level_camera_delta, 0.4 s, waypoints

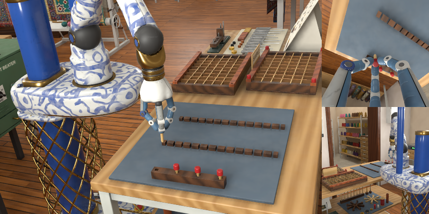R -64 539 982, 0 100 -2, 92 -1 -39, 9, tips 0 -12 146, 12 7 146, -10 5 146. Base. Camera 671, -5 44 90, 99 12 0

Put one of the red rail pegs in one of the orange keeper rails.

R554499640501500500491t500514492i482489488m519490487 B500500500
